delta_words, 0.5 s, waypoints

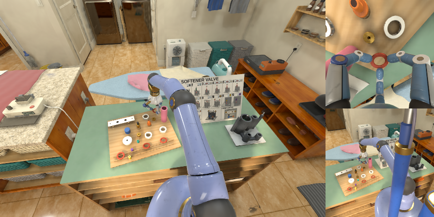R -47 703 660, 0 100 0, -33 0 94, 35, tips 0 -27 132, 23 13 132, -20 12 132. Base. Camera 750, 0 72 69, 100 0 0

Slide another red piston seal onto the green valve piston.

R right 30 up 105 near 25 cw 1 close 4t500502500i499499499m502498499
